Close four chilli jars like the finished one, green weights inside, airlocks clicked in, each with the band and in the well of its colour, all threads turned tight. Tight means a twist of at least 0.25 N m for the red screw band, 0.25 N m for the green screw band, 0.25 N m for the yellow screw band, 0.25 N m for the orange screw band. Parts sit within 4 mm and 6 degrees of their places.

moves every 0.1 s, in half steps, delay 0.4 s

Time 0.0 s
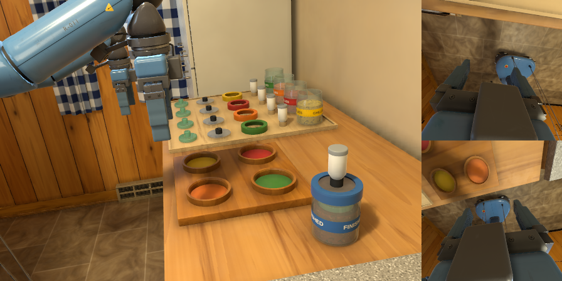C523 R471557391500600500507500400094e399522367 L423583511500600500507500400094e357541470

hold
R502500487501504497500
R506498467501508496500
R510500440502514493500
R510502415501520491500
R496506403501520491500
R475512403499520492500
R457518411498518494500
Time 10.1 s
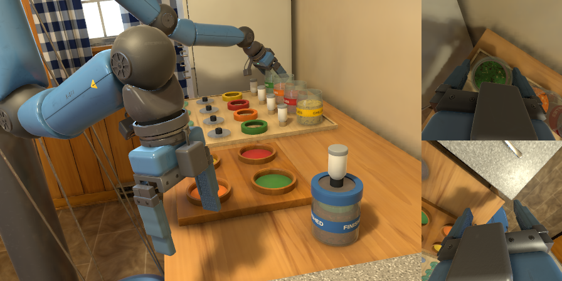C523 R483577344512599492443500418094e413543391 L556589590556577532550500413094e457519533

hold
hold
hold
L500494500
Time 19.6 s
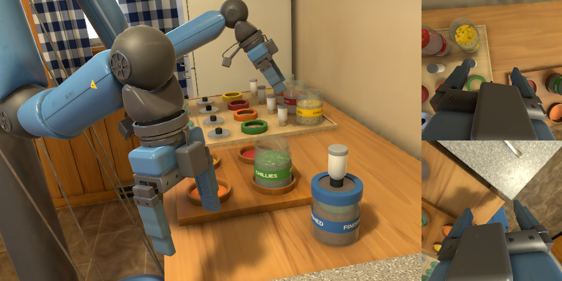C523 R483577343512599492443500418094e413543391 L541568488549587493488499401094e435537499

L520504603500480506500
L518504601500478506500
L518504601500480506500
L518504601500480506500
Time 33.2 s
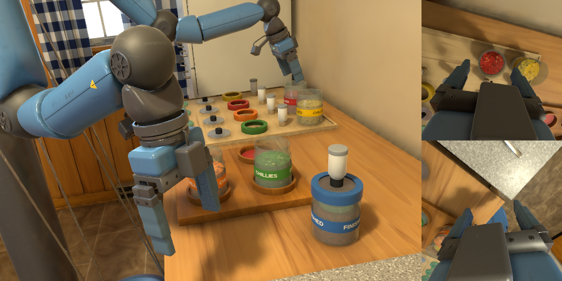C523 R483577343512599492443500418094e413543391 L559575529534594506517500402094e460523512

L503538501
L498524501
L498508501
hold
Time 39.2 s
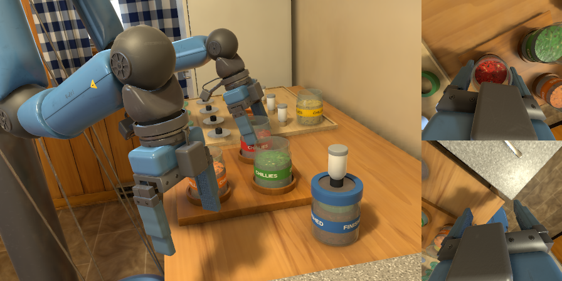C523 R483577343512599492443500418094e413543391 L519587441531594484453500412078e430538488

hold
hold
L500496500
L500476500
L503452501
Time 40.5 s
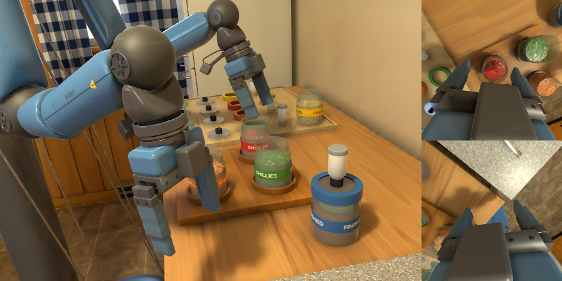C523 R483577343512599492443500418094e413543391 L524568448532594484458499409094e436536488

L560510584500480500500
L560510584500480500500
L562510581502480499500
L562510581502480499500
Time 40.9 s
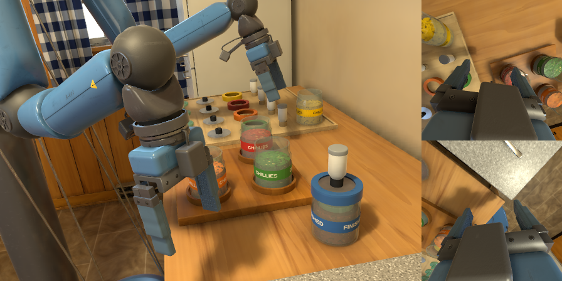C523 R483577344512599492443500418094e413543391 L538568466533594489471499404094e445533492

L559512580499482498500
L553514573499484498500
L539516555500488500500
L526516534502492499500
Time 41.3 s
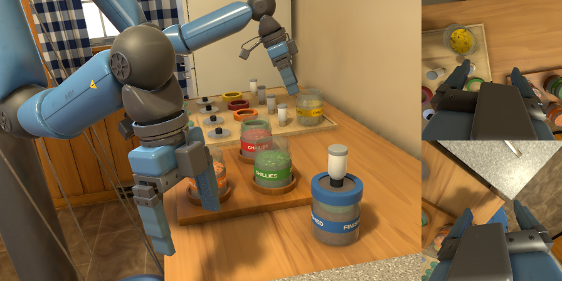C523 R483577343512599492443500418094e413543391 L552571484534594495486499401094e455527497

L511510515
L501502502500498500500
L499498498
hold
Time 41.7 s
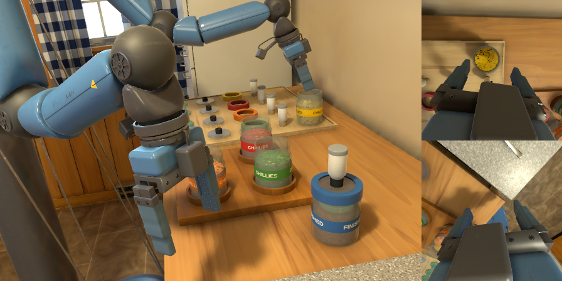C523 R483577344512599492443500418094e413543391 L562574499534594498497499400094e462522501

L502502499
L508518499
L514536498502500499500
L514546498
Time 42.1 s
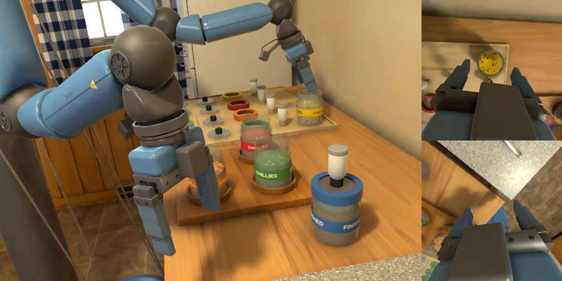C523 R483577343512599492443500418094e413543391 L563575500534594499499499400094e463521502

L510550499
L504544501
L500534500
L500518500
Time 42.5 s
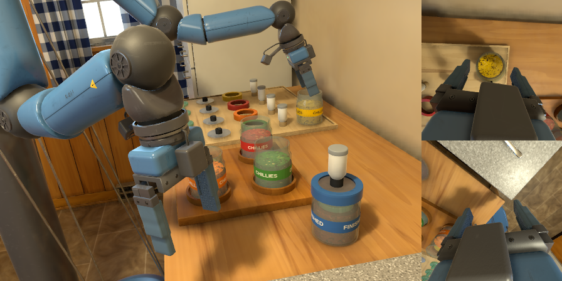C523 R483577344512599492443500418094e413543391 L565581500534594500499500400094e466519501

L500504500
hold
L498500501500500500474
hold
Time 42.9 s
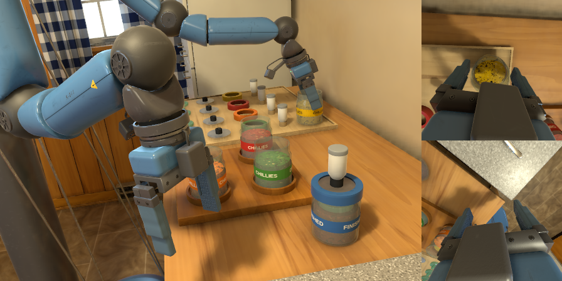C523 R483577344512599492443500418094e413543391 L566590500534594500499500400094e468516501

L500498500
hold
hold
hold
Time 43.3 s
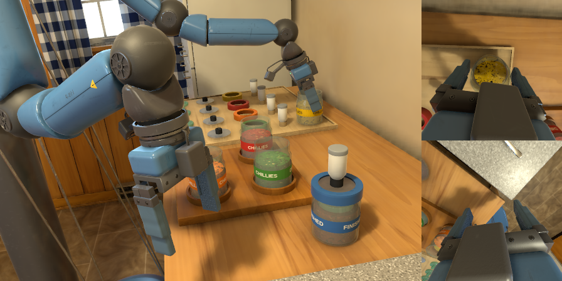C523 R483577343512599492443500418094e413543391 L566590500535594500499500400093e468517501

L499494498
L497476497500502500500
L494450494
L484424488500504500500
L470408480500506500500
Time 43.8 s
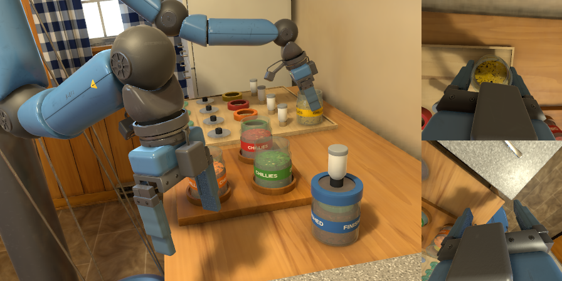C523 R483577344512599492443500418094e413543391 L566590500535594500499500400077e468517501

L455414466499510498500
L441430454500514500500
L428454445500516500500
L422474439500518500500
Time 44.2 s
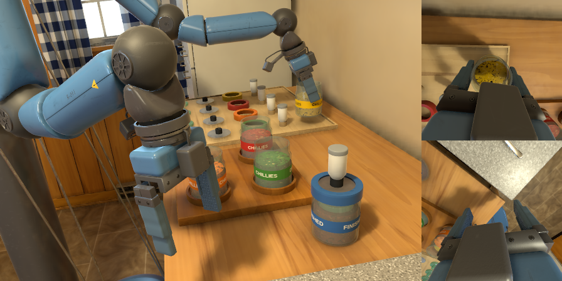C523 R484577344512599492443500418094e413543391 L564578498534594499496500400077e462522500

L417484436500520500500
L417486436500520500500
L416488435500520500500
L416486435500520500500
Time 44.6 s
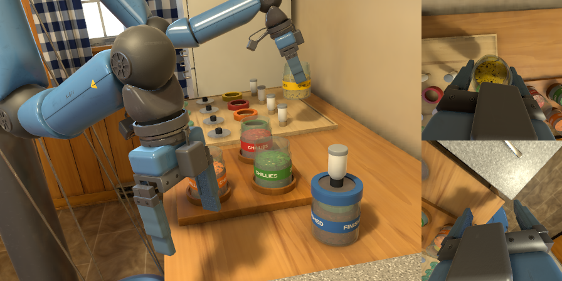C523 R483577343512599492443500418094e413543391 L550565487534594495485500401077e451530497

L416486435500520500500
L416486435501520502500
L416486435501520502500
L417486436500520500500
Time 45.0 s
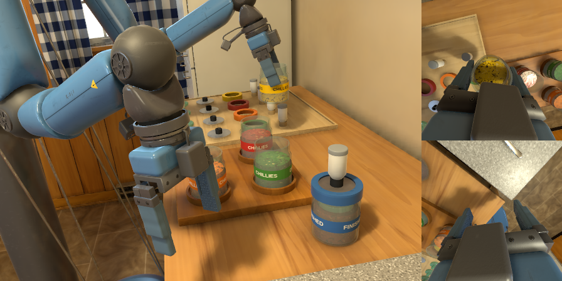C523 R483577344512599492443500418094e413543391 L529561471533594489469500405077e437536494

L417488436498520501500
L416488435498520501500
L416496435500520500500
L420510440500518500500
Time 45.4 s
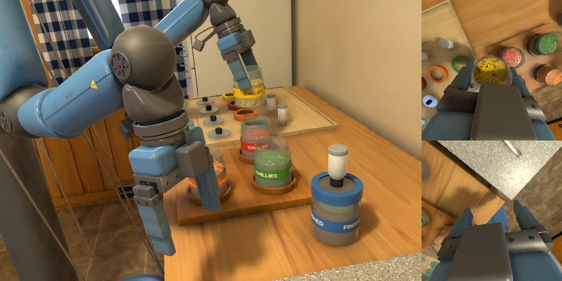C523 R483577343512599492443500418094e413543391 L513559458531594486456501410077e427540493

L434536450500516500500
L450560461500512500500
L464576474501508502500
L478580484499506503500
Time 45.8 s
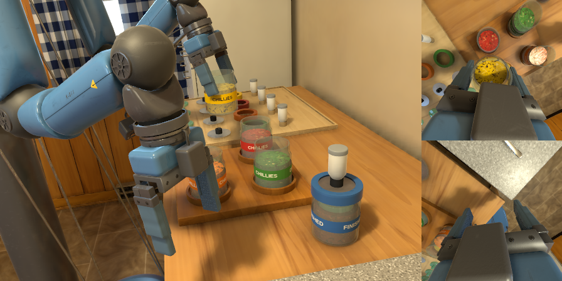C523 R483577343512599492443500418094e413543391 L495558444529594481443501417077e417542493

L487566492498504501500
L492548496
L496524499
L497506499
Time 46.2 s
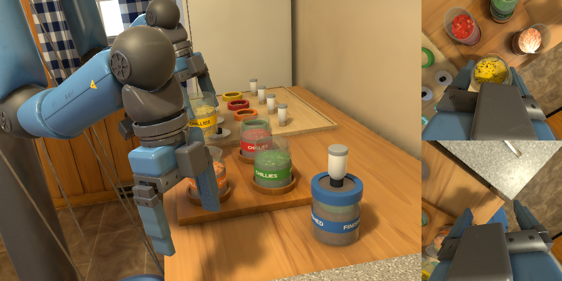C523 R483577343512599492443500418094e413543391 L485572437527594479437501422077e410543497

hold
hold
L500512500
L500526500
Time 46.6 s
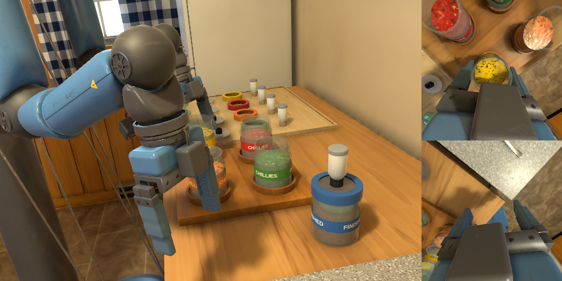C523 R483577344512599492443500418094e413543391 L484581436527594478436500423077e408543499

L498528501
L498520501
L498508501
hold
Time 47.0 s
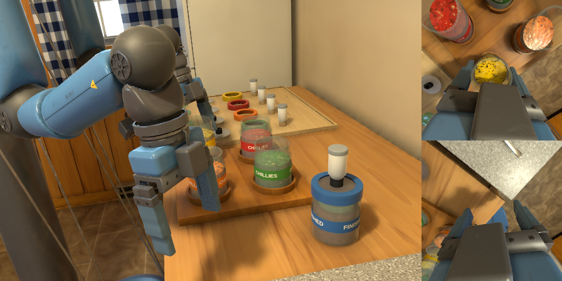C523 R483577343512599492443500418094e413543391 L484583435527594478436500423077e408543499

hold
L500502500500500500517
hold
hold
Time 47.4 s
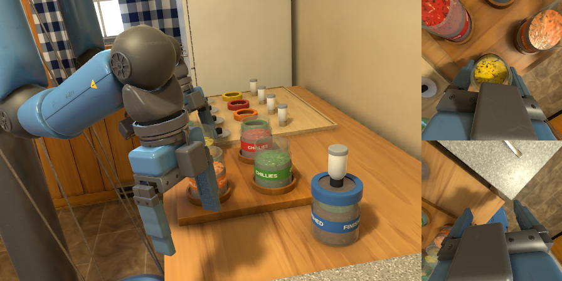C523 R483577344512599492443500418094e413543391 L484587436527594478436500423077e407543499

L500502500
hold
hold
L498488501
L498468501
